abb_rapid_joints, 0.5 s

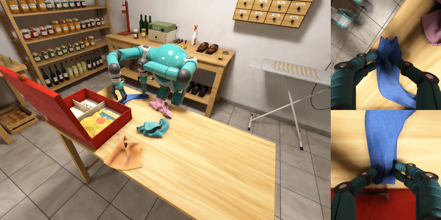R joints 124 42 -76 64 97 -94 -45, 627 -70 48, 0 2 -100, -10 100 2, 35, tips 0 -27 146, 12 25 146, -12 25 146. L joints 122 46 -71 106 -80 93 124, 444 11 46, -2 -1 -100, 81 58 -2, 35, tips 0 27 145, 12 -25 147, -12 -26 147. Torso joints 330. Base. Camera 1271 660 714, -68 -37 -63, -51 86 5
T_ROB_R: MoveAbsJ [124.0,41.6,-75.9,64.2,97.1,-93.9,-45.3], vmax, fine, tool0;
T_ROB_R: g_MoveTo 35.1;
T_ROB_R: Set_thumb [0.0,-26.7,145.8];
T_ROB_R: Set_index [11.5,25.5,146.3];
T_ROB_R: Set_middle [-11.5,25.5,146.5];
T_ROB_L: MoveAbsJ [122.4,46.0,-70.9,106.5,-80.0,93.2,123.9], vmax, fine, tool0;
T_ROB_L: g_MoveTo 34.8;
T_ROB_L: Set_thumb [0.0,26.6,145.2];
T_ROB_L: Set_index [11.5,-25.0,146.9];
T_ROB_L: Set_middle [-11.5,-25.5,146.7];
Set_torso [329.7];
Set_base [0.0,0.0,0.0];

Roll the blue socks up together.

T_ROB_R: MoveAbsJ [127.6,46.3,-76.1,72.0,100.8,-96.3,-46.8], vmax, fine, tool0;
T_ROB_R: Set_thumb [0.0,-26.5,145.8];
T_ROB_R: Set_index [11.5,26.2,146.9];
T_ROB_R: Set_middle [-11.5,26.1,147.1];
T_ROB_L: MoveAbsJ [126.1,47.9,-69.0,105.8,-76.1,96.7,116.2], vmax, fine, tool0;
T_ROB_L: g_MoveTo 34.6;
T_ROB_L: Set_thumb [0.0,26.9,145.2];
T_ROB_L: Set_index [11.5,-24.8,146.9];
T_ROB_L: Set_middle [-11.5,-25.6,146.7];
Set_torso [327.6];
Set_base [0.2,0.0,0.0];
